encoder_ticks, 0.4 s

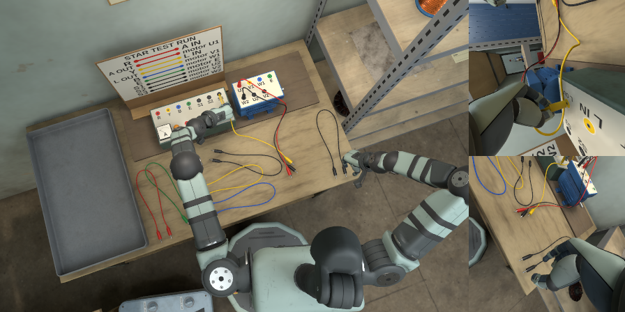R joints 143 35 5 129 16 1 -54, 383 -257 971, -29 -16 -94, 81 49 -33, 17, tips 13 19 104, 12 60 105, 6 36 62, -8 34 55. L joints 103 15 -2 69 -47 3 -106, 659 182 945, 72 -1 -69, -2 100 -4, 0, tips 9 -38 102, 15 -43 104, 6 -38 53, -9 -36 47. Torso joints 814. Base. Camera 141 171 2268, 24 -1 -97, -6 -100 0
3670,2445,2107,3511,2228,2057,1437,17,13,19,104,12,60,105,6,36,62,-8,34,55,3221,2224,2023,2839,1509,2078,840,0,9,-38,102,15,-43,104,6,-38,53,-9,-36,47,814,0,0,2048

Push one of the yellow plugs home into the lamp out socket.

3671,2444,2108,3512,2229,2057,1438,17,13,19,104,12,61,105,6,36,63,-8,35,55,3220,2224,2022,2839,1510,2075,842,0,14,-45,99,16,-32,100,6,-37,53,-9,-36,47,814,0,0,2048
